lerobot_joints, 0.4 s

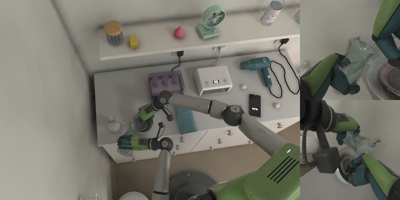R joints 68 -14 -90 37 106 -51 -59, 538 237 43, 0 4 -100, -12 99 4, 2, tips 15 38 124, 23 54 125, 7 56 124, -10 43 56, -22 42 51. L joints -2 16 -20 108 -63 -94 82, 451 371 61, 26 60 -76, -27 -71 -65, 71, tips 18 -3 124, 21 -88 125, 4 -90 126, -13 -93 121, -28 -90 109. Camera 134 346 1272, 39 -12 -91, -29 -96 1
{"right_j1.pos": 68.2, "right_j2.pos": -14.4, "right_j3.pos": -90.0, "right_j4.pos": 37.1, "right_j5.pos": 106.4, "right_j6.pos": -51.0, "right_j7.pos": -59.0, "right_grip.pos": 2, "right_thumb_x.pos": 15.0, "right_thumb_y.pos": 38.2, "right_thumb_z.pos": 124.0, "right_index_x.pos": 23.0, "right_index_y.pos": 53.8, "right_index_z.pos": 124.8, "right_middle_x.pos": 6.6, "right_middle_y.pos": 55.7, "right_middle_z.pos": 124.4, "right_ring_x.pos": -9.9, "right_ring_y.pos": 43.0, "right_ring_z.pos": 55.7, "right_little_x.pos": -21.8, "right_little_y.pos": 41.7, "right_little_z.pos": 50.7, "left_j1.pos": -1.9, "left_j2.pos": 16.2, "left_j3.pos": -20.3, "left_j4.pos": 108.1, "left_j5.pos": -63.3, "left_j6.pos": -94.1, "left_j7.pos": 81.7, "left_grip.pos": 74, "left_thumb_x.pos": 17.6, "left_thumb_y.pos": -3.2, "left_thumb_z.pos": 124.0, "left_index_x.pos": 20.9, "left_index_y.pos": -88.1, "left_index_z.pos": 124.5, "left_middle_x.pos": 3.9, "left_middle_y.pos": -90.0, "left_middle_z.pos": 125.5, "left_ring_x.pos": -12.6, "left_ring_y.pos": -92.6, "left_ring_z.pos": 121.3, "left_little_x.pos": -27.7, "left_little_y.pos": -90.1, "left_little_z.pos": 108.9}

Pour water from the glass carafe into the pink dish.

{"right_j1.pos": 68.2, "right_j2.pos": -14.3, "right_j3.pos": -90.0, "right_j4.pos": 37.2, "right_j5.pos": 106.4, "right_j6.pos": -51.0, "right_j7.pos": -58.9, "right_grip.pos": 0, "right_thumb_x.pos": 16.1, "right_thumb_y.pos": 50.7, "right_thumb_z.pos": 118.9, "right_index_x.pos": 22.0, "right_index_y.pos": 48.4, "right_index_z.pos": 122.6, "right_middle_x.pos": 5.6, "right_middle_y.pos": 50.5, "right_middle_z.pos": 122.0, "right_ring_x.pos": -10.0, "right_ring_y.pos": 43.2, "right_ring_z.pos": 55.5, "right_little_x.pos": -21.2, "right_little_y.pos": 40.9, "right_little_z.pos": 51.2, "left_j1.pos": -1.9, "left_j2.pos": 16.1, "left_j3.pos": -20.3, "left_j4.pos": 108.4, "left_j5.pos": -63.3, "left_j6.pos": -94.3, "left_j7.pos": 81.3, "left_grip.pos": 58, "left_thumb_x.pos": 16.9, "left_thumb_y.pos": -41.4, "left_thumb_z.pos": 119.1, "left_index_x.pos": 20.5, "left_index_y.pos": -69.9, "left_index_z.pos": 123.9, "left_middle_x.pos": 3.9, "left_middle_y.pos": -78.4, "left_middle_z.pos": 123.7, "left_ring_x.pos": -12.0, "left_ring_y.pos": -87.8, "left_ring_z.pos": 121.4, "left_little_x.pos": -27.7, "left_little_y.pos": -89.1, "left_little_z.pos": 108.9}
